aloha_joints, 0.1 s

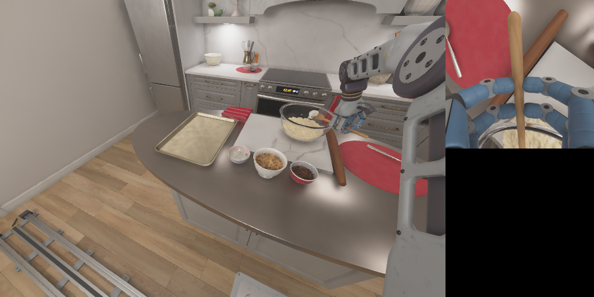R joints -2 47 63 -21 69 -118, 954 -63 189, 5 -33 -94, -60 74 -29, 7, tips 18 -12 129, 18 10 129, -18 11 129, -18 -11 129. Torso joints 494. Base. Head 23 41. Camera 244 223 559, 69 29 -66, 39 -92 0
[-0.030, 0.826, 1.098, -0.366, 1.201, -2.062, 0.05, 0.018, -0.012, 0.129, 0.018, 0.010, 0.129, -0.018, 0.011, 0.129, -0.018, -0.011, 0.129, 0.494, 0.000, 0.000, 0.000, 0.400, 0.720]

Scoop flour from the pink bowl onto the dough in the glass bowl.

[-0.093, 0.850, 1.082, -0.544, 1.229, -1.960, 0.00, 0.018, -0.005, 0.125, 0.018, -0.001, 0.123, -0.018, -0.003, 0.122, -0.018, 0.004, 0.120, 0.494, 0.000, 0.000, 0.000, 0.400, 0.720]
